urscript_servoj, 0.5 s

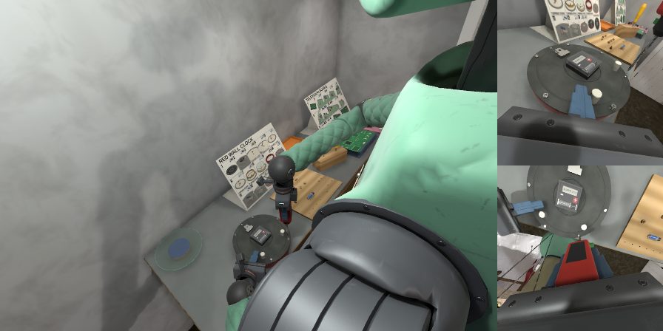R joints 48 50 -80 139 55 -94 55, 442 -134 208, 0 0 -100, 50 -87 0, 42. L joints -9 33 -38 118 49 -27 147, 494 9 53, 46 -79 -40, -86 -50 0, 0. Torso joints 895. Base. Camera 68 314 888, 61 -52 -60, -72 -67 -16
servoj([0.8411, 0.8795, -1.3883, 2.4239, 0.9654, -1.6393, 0.9569]) # right
rq_move(158) # right
servoj([-0.1495, 0.5679, -0.6637, 2.0578, 0.8500, -0.4729, 2.5582]) # left
rq_move(255) # left
set_torso([0.895])
set_base([0.000, 0.000, 0.0000])

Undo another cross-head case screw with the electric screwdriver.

servoj([0.8884, 0.9517, -1.3253, 2.3062, 1.0541, -1.5757, 0.7720]) # right
rq_move(181) # right
servoj([-0.1525, 0.5598, -0.6611, 2.0481, 0.8321, -0.4956, 2.5675]) # left
set_base([0.000, 0.000, 0.0002])
